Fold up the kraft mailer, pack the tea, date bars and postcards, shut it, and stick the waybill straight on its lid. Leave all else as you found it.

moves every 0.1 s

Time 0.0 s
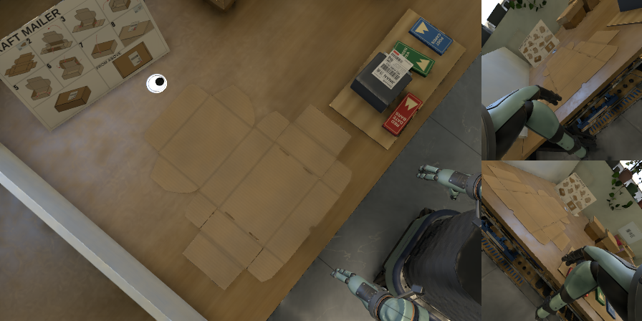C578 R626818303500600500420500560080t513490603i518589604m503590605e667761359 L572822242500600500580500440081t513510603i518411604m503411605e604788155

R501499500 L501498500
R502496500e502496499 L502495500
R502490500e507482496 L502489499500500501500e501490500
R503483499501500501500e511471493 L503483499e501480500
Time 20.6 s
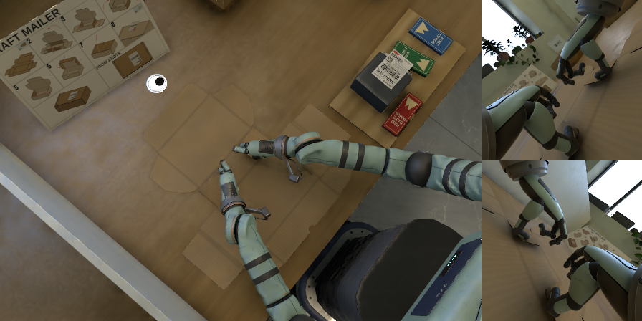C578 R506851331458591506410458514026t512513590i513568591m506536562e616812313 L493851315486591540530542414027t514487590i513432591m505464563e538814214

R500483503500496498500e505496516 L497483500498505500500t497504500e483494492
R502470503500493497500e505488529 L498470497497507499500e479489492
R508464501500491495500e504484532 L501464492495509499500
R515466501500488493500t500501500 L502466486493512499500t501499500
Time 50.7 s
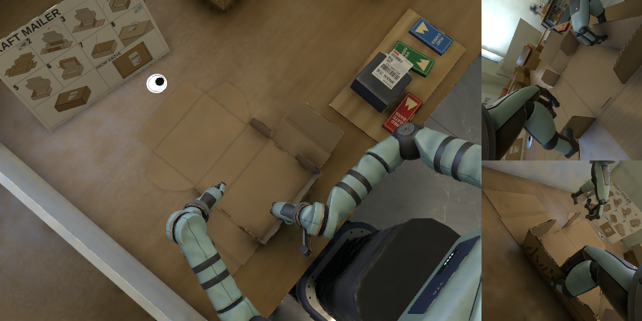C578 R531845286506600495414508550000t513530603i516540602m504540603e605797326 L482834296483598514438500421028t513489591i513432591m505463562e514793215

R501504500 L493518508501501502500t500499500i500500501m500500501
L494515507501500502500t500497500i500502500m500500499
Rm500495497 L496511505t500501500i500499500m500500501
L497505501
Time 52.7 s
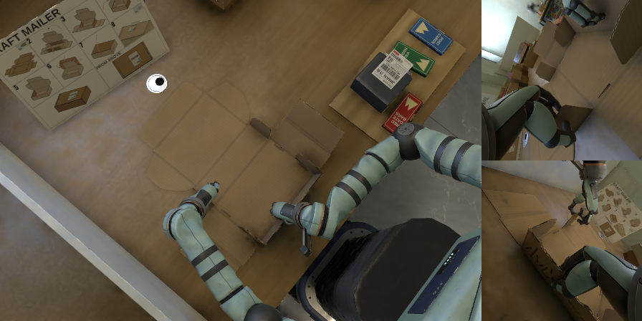C578 R531845286506600495414508550000t513529603i517540602m505540604e605797326 L479843300481597515437500422009t514477589i515446590m505464561e515793221

Ri499492496 Lt501495499i501504499m500500498
Ri500493496 Lt500501501i500500502m500500501
Rt502525489i501493496 Lt500497501i500503501
Li500503501
Rt502525488 Lt500497500i500505500
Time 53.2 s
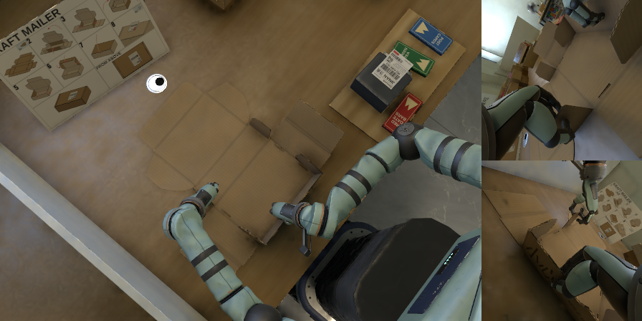C578 R531845286506600495414508550000t513529603i515539602m506540603e605797326 L478843300481597515437500422006t514474591i515449592m505464562e515793221

Lt500497500i500505500
Lt500497500i500505500
Lt500497500i500505500
Lt500501500i501505500
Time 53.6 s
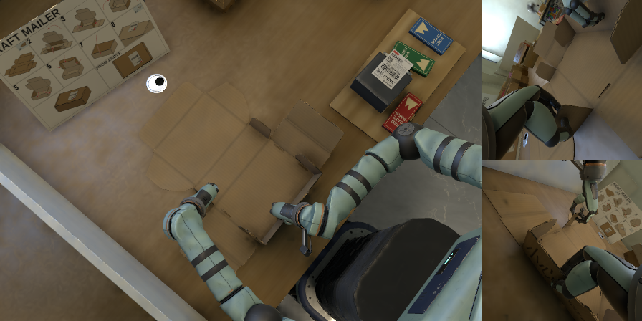C578 R531845286506600495414508550000t513529603i515539602m506540604e605797326 L478843300481597515437500422000t514472591i516454592m505464562e515793221

Lt501496497i501504497m500500499
L502499499501500501500t501490494i502508493m500500498
L509497493505500506500t502484491i503511490m500500497
L517495486508500511500t502486492i502510493
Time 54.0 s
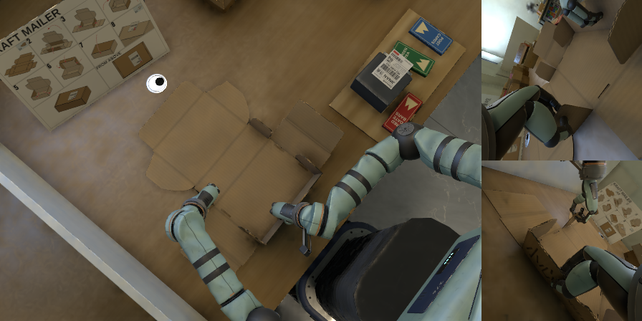C578 R531845286506600495414508549000t513529603i515539602m506540603e605797326 L480842299477596518438500422000t514470589i516458589m505463561e516796216

L520496484510500512500t503484492i503512493m500500497e516530459
R501503500500500499500 L520500484511501512500t503484491
R500503501499500498500 L520504485511501513500i503512492
R500503502498500498500 L519508486511500513500m500500497
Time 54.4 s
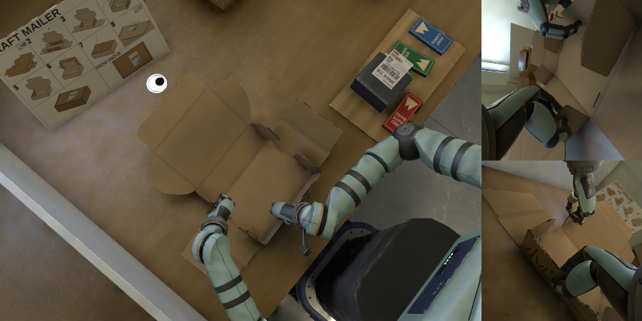C578 R531845286508599494414510549000t513529603i515539602m506540603e604797326 L487841292459585533437500422000t512471591i516459591m505462559e524808199

R499503502498500498500 L519513486510500512500t505483489i503511491
R499503502498500497500 L519517486510500511500m500500498
R499503502498500497500 L516520489510500511500m500500498
R498503502498500497500 L512520493508501511500
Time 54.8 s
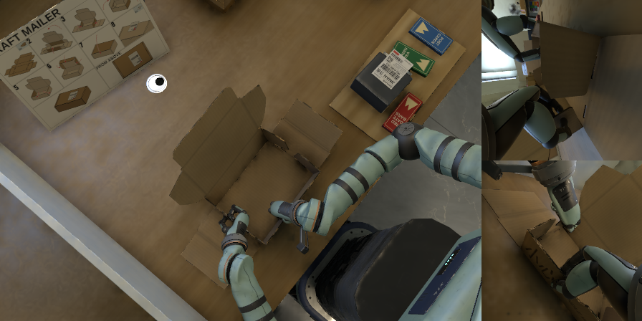C578 R530845286511599491414514549000t513529603i515539602m506540603e604797326 L493845288446572543438500422000t512471590i516459590m505461556e537816187

R498503503498500497500t503526488i501494497m498494498 L509517498505501507500
R498503502498500497500 L506513501503500503500
R498503503498501497500 L504511501
R499504502498500497500i501491495m501493496
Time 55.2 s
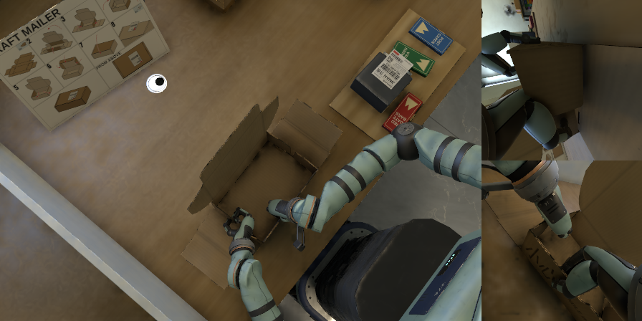C578 R530845286516598487415520549000t512530603i516541602m503540604e603796326 L496849287440565547438500422000t513472590i517460590m505459555e541818186

R498504502498500498500 L502509501502501502500
R498503502498500498500
R498503501499500498500m498495497 L502508500
hold
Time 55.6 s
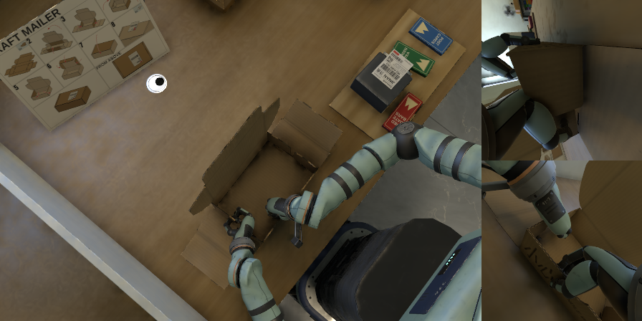C578 R530845287519597485416524548000t514529603i521540602m506539604e602795326 L496849287440565547438499422000t513472590i517460589m505459555e541818186

hold
Rt502527487i495490495
hold
R500501500
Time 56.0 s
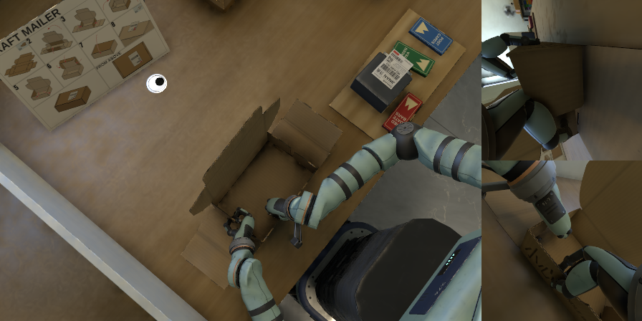C578 R529845287519597485416524548000t513529603i519540602m503539604e602795326 L496849287440565547438499422000t513472590i517460589m505459555e541818186

R500500501t502519492i499493496m501496498
Rt501505498i500497498m500498499
R500500501t500499500i501500500m500500499
Rt500499500i500501500m500501500
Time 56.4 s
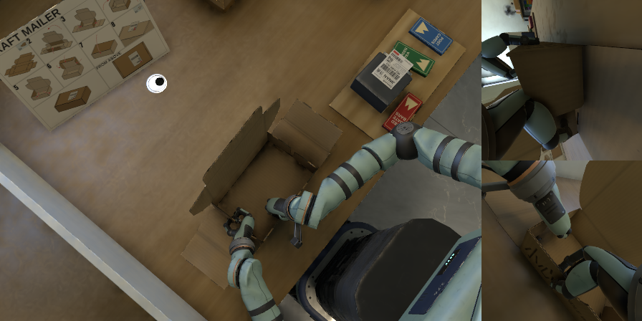C578 R530845287519597485416524548000t513528603i519541602m503540604e602795326 L496849287440565547438499422000t513472590i517460589m505459555e541818186

Rt500499500i501502500m500502500
Rt500498500i501503500m500503500
Rt500494500i501508501m499509500
Rt500494501i500509502m500513501
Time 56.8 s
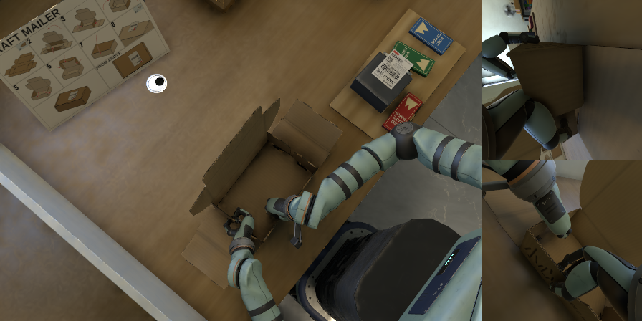C578 R529845287519597485416524548010t513523604i520547603m502546604e602795326 L496849287440565547438499422000t513472590i517460589m505459555e541818186

Rt500497501i499509502
Rt500501501
R500497500t499500500i498506501m501505501
R501489500
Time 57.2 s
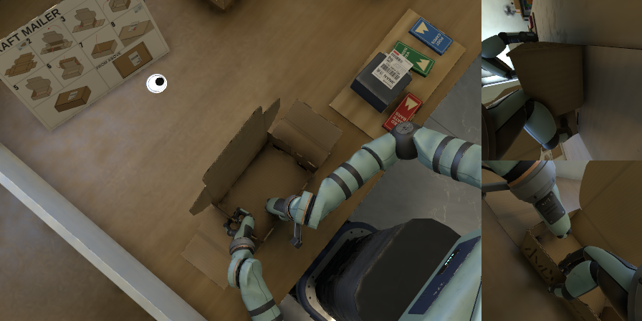C578 R530844287519597485416524548021t513522604i518555605m503556605e602795326 L496849287440565547438499422000t513472590i517460589m505459555e541818186

R502480500t500498500i499504500m500504500e497491506
R501474500t500495500i500506500m500505500
R502472501501500501500
R507470508503499503500m500503500
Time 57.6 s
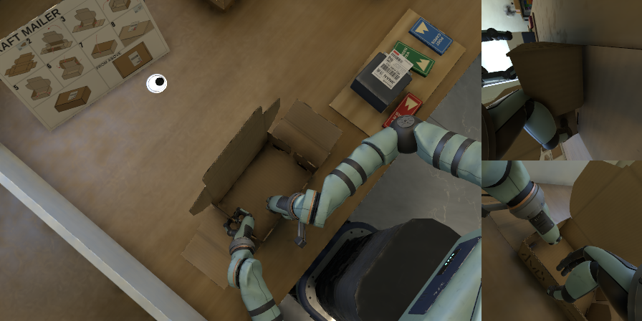C578 R531833287517598486415522548030t513518604i518561605m503561605e601791329 L496849287440565547438499422000t513472590i517460589m505459555e541818186

R512470517504498506500
R518473527506497509500
R523477535508496510500
R526482539507495509500
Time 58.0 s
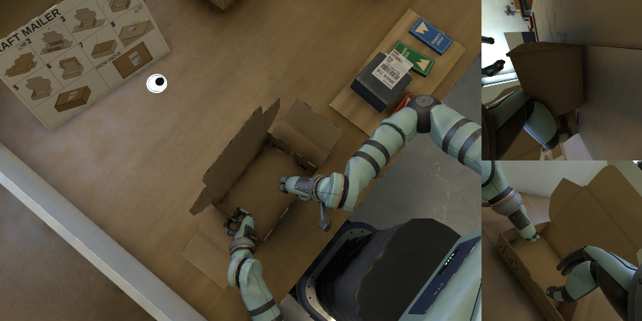C578 R537823298505600495411507546032t512517604i518562605m503562605e610788340 L496849287440565547438499422000t513472590i517460589m505459555e541818186

R526487541506495506500
R524492543505495503500
R522495544503494501500
R521496545503494499500
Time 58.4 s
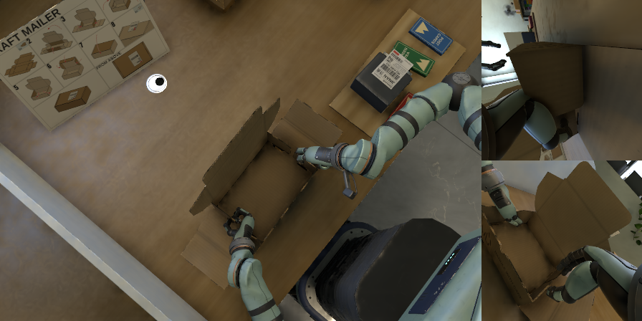C578 R549818320499600503407498537032t512517604i518562605m503562605e630783352 L496849287440565547438499422000t513472590i517460589m505459555e541818186

R519497546503494499500
R518497546502494499500
R517497546501495499500
R515498545501495499500
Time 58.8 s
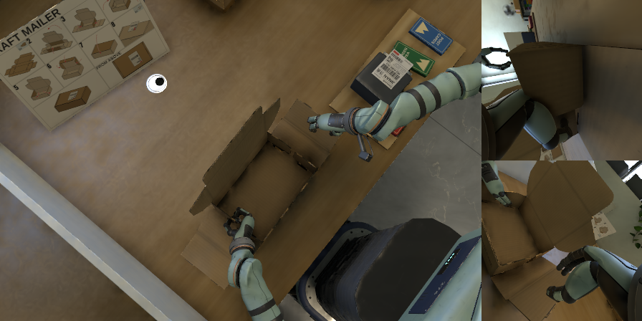C578 R557817341500600505404498528032t512517604i518562605m503562605e647774359 L496849287440565547438499422000t513472590i517460589m505459555e541818186

R513499542501495499500
R510499534501496498500
R506498523501497498500
R503499512
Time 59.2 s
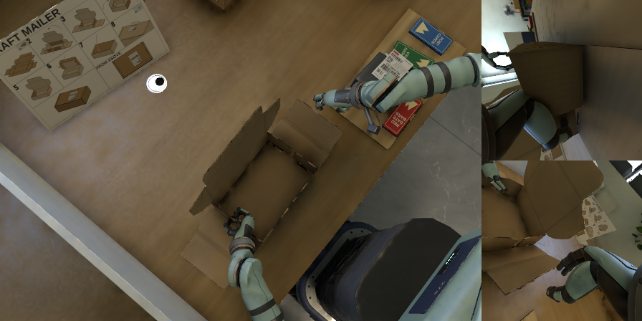C578 R561817354501600506403500523032t512517604i518562605m503562605e655768360 L496849287440565547438499422000t513472590i517460589m505459555e541818186

R501499505
R500499501
hold
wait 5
R499499499
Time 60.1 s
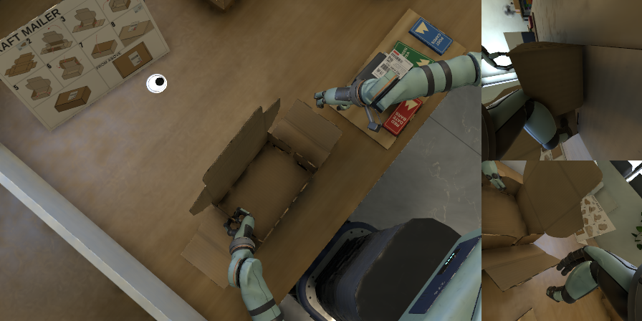C578 R561817355502600507403500523032t512517604i518562605m503562605e656768360 L496849287440565547438499422000t513472590i517460589m505459555e541818186

Re501514496
Re502530491
Re501538487
Re498540483
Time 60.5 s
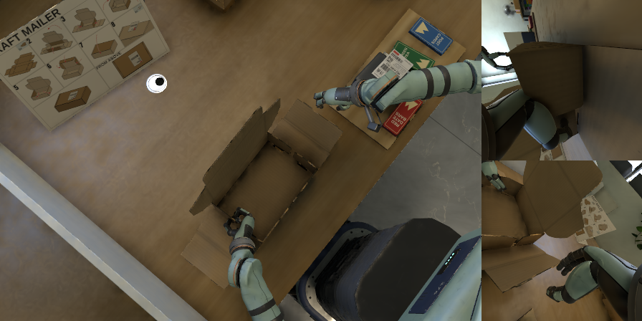C578 R561817355501600506403500523032t512517604i518562605m503562605e656779357 L496849287440565547438499422000t513472590i517460589m505459555e541819186

Re495540480
Re493538479
hold
Re498508495
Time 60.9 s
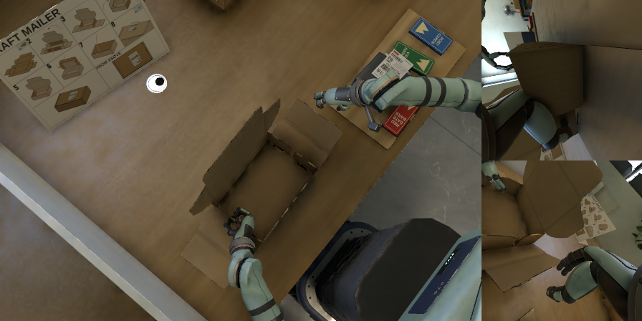C578 R561817355501600506403500523032t512517604i518562605m503562605e654793349 L496849287440565547438499422000t513472590i517460589m505459555e541819186

hold
hold
R503509509500505498500
R507520518500510496500
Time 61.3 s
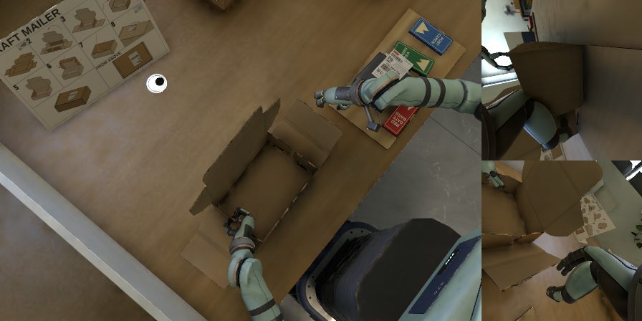C578 R562819356503600506403501526032t512517604i518562605m503562605e654794349 L496849287440565547438499422000t513472590i517460589m505459555e541819186

R507531519500511496500
R505538517500509498500
R502541508
R498538498502500501500
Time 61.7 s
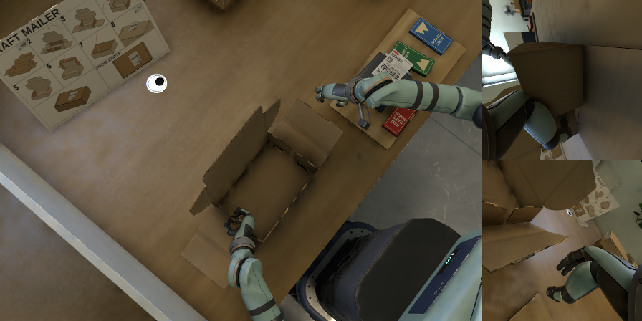C578 R564835363507600505407505538032t512517604i518562605m503562605e655799345 L496849287440565547438499422000t513472590i517460589m505459555e541819186

R490523486504494502500
R483505477504490503500
R481492476504488503500
R483484479504488502500
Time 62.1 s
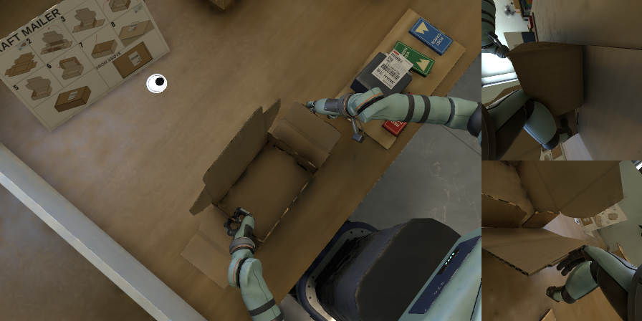C578 R559841357503599510404500528032t512517604i518562605m503562605e652802342 L496849287440565547438499422000t513472590i517460589m505459555e541819186

R486481482504487502500
R488482485504485502500
R490486489503484504500
R492490491503483506500
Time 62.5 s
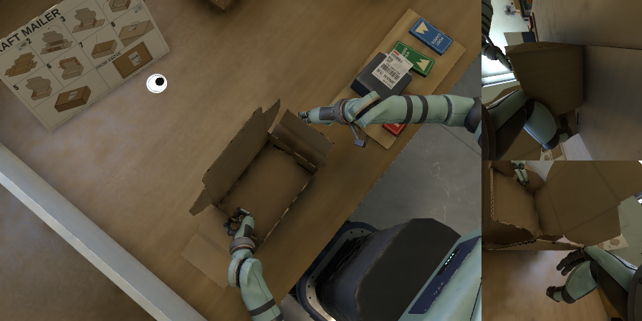C578 R552833349495598517400495503032t512517604i518562605m503562605e650800344 L496849287440565547438499422000t513472590i517460589m505459555e541819186

R493491491503483507500i499500501
R492491490503484508500
R491492490503484508500
R490493490503484508500
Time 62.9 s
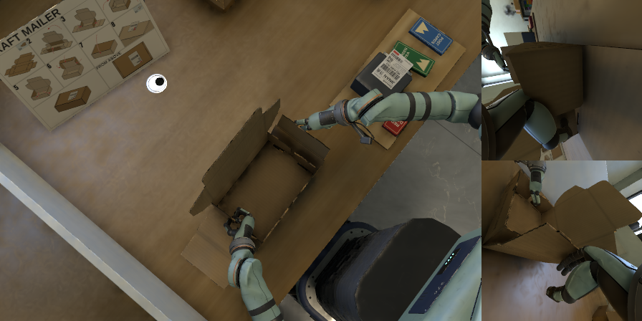C578 R549830345481596519403485481032t512517604i517562606m503562605e652798346 L496849287440565547438499422000t513472590i517460589m505459555e541819186

R490494490502484509500
R490494490501484509500e499498501
R490495490499484509500i501500499
R490496490498484510500
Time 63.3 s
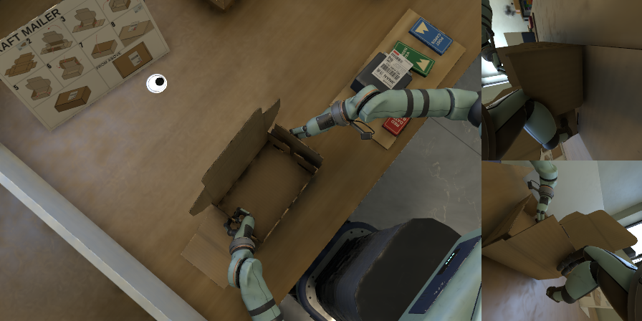C578 R543827340462592513416472455032t512517604i517562606m503562605e651796347 L496849287440565547438499422000t513472590i517460589m505459555e541818186

R490499490497485510500
R489500490496485510500i500501500
R489501491496484509500
R489503491496484508500
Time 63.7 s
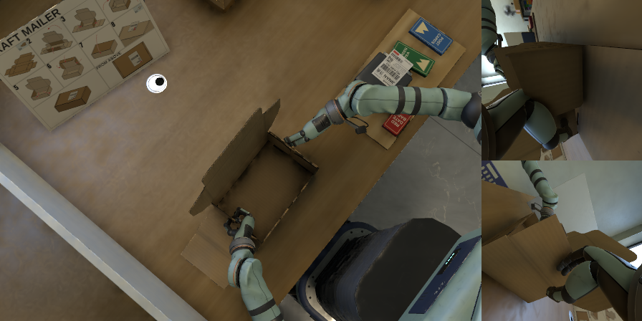C578 R539827336449586500431459440032t512517604i518561605m503562605e647798345 L496849287440565547438499422000t513472590i517460589m505459555e541818186

R489508491496486506500
R489513491497489504500i500503501
R490518492500494504500i501505501
R492523493503500504500i501507501
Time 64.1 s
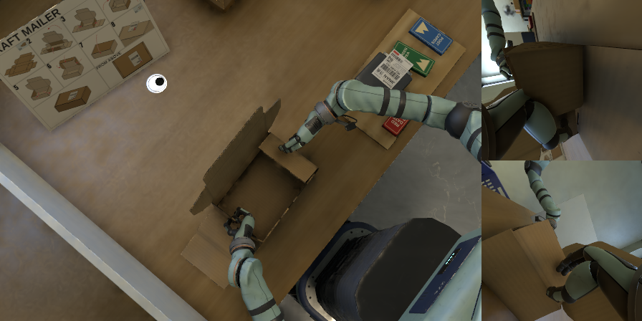C578 R534832332442580485448449431031t512517604i518559605m503562605e639803340 L496849287440565546438499422000t513472590i517460589m505459555e541818186

R495526495506503502500i501506501
R498526497509503500500
R499520498513503497500i500501501
R499514497516503494500i500499500
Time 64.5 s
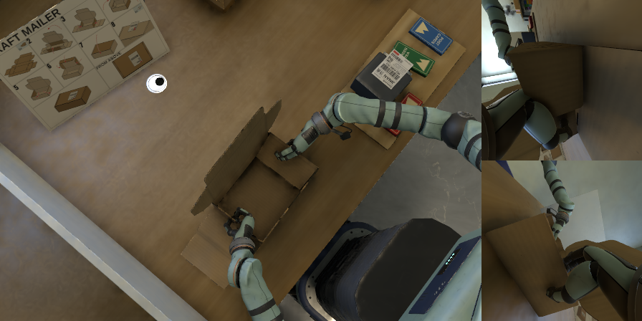C578 R533842331441581497446458427035t512516604i518567606m503563605e639807336 L496850287441566546438499422000t513472590i517460589m505459555e541818186

R499509497518503493500t501504500i500496500m500498500
R499506498518502493500t501507499i500493499m500497500
R499504498517501492500t501508499
R499504497517500492500t501509499i500493499m500496500
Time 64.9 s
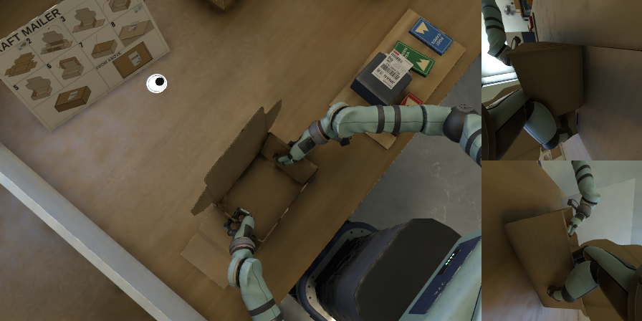C578 R533845331450584521441484421030t512519604i518563605m503561605e638803340 L496850287441566546438499422000t513472590i517460589m505459555e541818186

R499504497517500492500t501509498i500494499m500497499
R499503497516500493500t502510498i500494499m500497499
R499502499512500497500t502511498
R499501501507500501500t502513497i500495499m500497499
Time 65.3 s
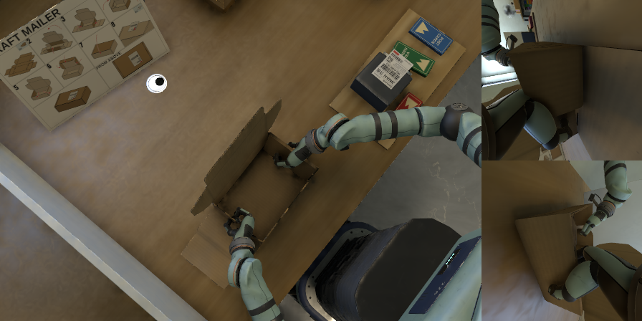C578 R533846331456581539440506420024t512521604i518558605m503557604e636803340 L496850287441566546438499422000t513472590i517460589m505459555e541818186

R500500502503500502500t502514497i500495499
R500500502501500502500t501514497i500494499m500497500
R500500502499500504500t501513496i500493499m500497500
R500499503497500506500t501514496i499491498m501496500
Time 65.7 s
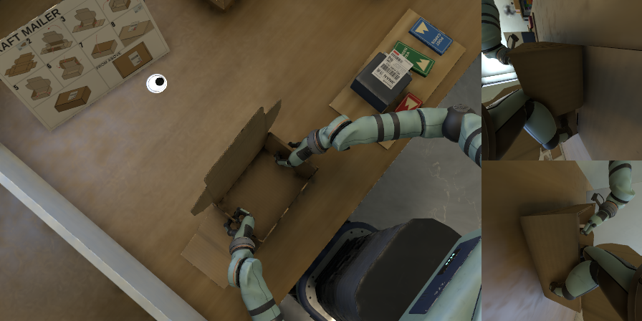C578 R533846332453578542440507420018t512526604i518558605m503555604e638803339 L496850287441566546438499422000t513472590i517460589m505459555e541818186

R500499503496500506500t502515495i499489497m501495498
R500499503496500506500t502516495i499488497m500494498
R500498503495500506500t502516495
R499498504495500505500t502517494i500488497m500493498
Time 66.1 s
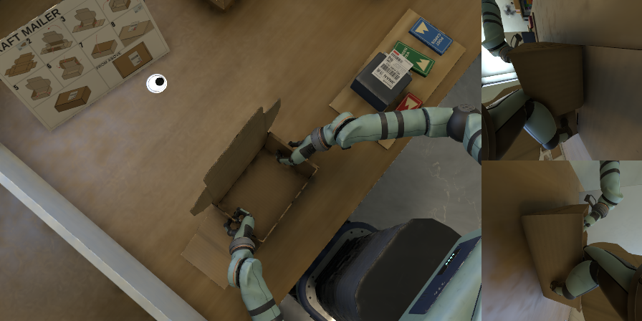C578 R533846333446576537440496420015t512528603i518556605m503555604e641804340 L496850287440566546438499422000t513472590i517460589m505459555e541818186

R499498503496500505500t502518494i500487496m500492497e504502499
R499497503496500504500t503518493i499486495m501491496
R499498502497500503500
R499498501t503519492i499486495m500490496
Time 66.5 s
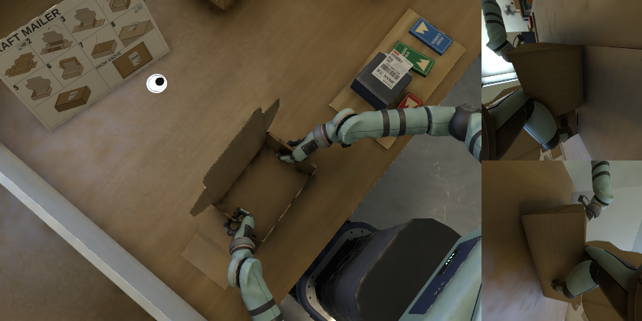C578 R533846333442575532441489420009t512531603i518553604m504553604e642804340 L496850287440566546438499422000t513472590i517460589m505459555e541818186

hold
Rt504519492i499488496m500490496
Rt504521491i499489496
Rt504522490i499490496m501491496
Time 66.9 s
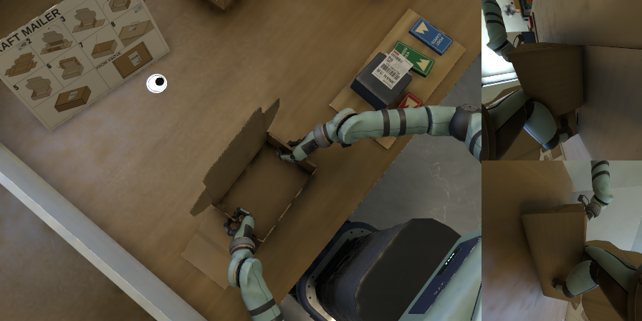C578 R533846334442575533441489420004t513532602i517548603m504550603e642804340 L496850287440566546438499422000t513472590i517460589m505459555e541818186

R499499499500500500500t504523489i499489496m500490496
R498502499504500497500t503520491i500491497m500491496
R498505498508500494500t503517493i500493498m500493497
R498507498509500494500t502514494i500495498
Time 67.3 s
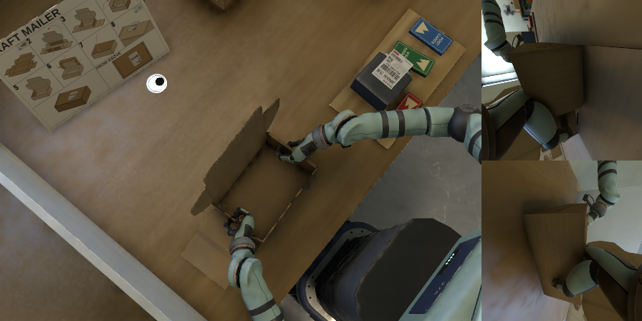C578 R533847334445575538440497420004t512532603i518549604m503549603e641804339 L496850287440566546438499422000t513472590i517460589m505459555e541818186

R498509499509500495500t502513495i500496499m500494498
R498511499507500497500t503512496i500497499m500495498
R499513499505500498500i500495498m500498500
R499514500504500499500t503512496
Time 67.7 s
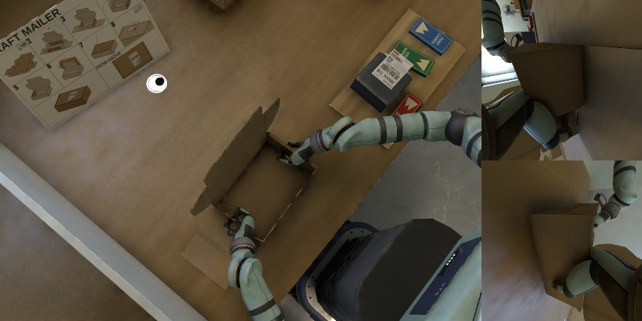C578 R533848333448573545440507420005t511531603i518549604m503548603e639805338 L496850287440566546438499422000t513472590i517460589m505459555e541818186

R499514501503500501500i500496499
hold
Rt504512496i500497499
hold
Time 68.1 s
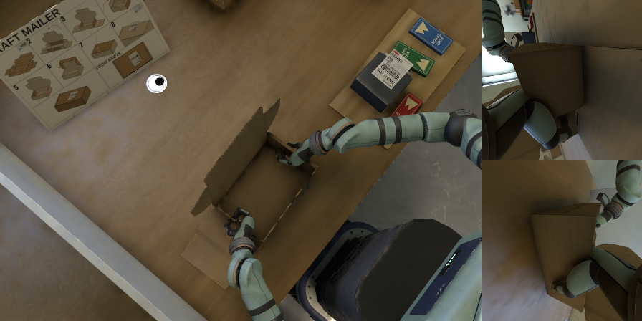C578 R533848333450573546440509421005t510530603i518548603m503548604e639806337 L496850287441566546438499422000t513472590i517460589m505459555e541818187

Rm501499500
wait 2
R499505502501499501500i500498499 L501502500
R499499502500499500500 L500499500503501502500t503486493i502508494m500501499
R499498501500500501500 Lt501495498i501503498m500500499
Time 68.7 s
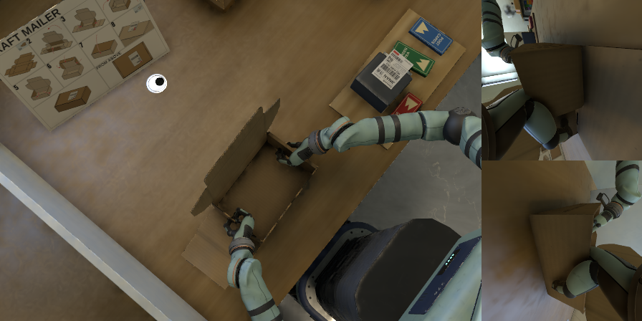C578 R533848333451575545440509420005t510530603i518549603m504548604e639805338 L496850286441566546438499422000t513472590i517460589m505460555e541818186

Lt500501500i500499500m500499500
Ri499495499m500497499 Lt499502500m500500501
Lt499502500i499498501m500501500
L501500499t499503500i499497501m500501500
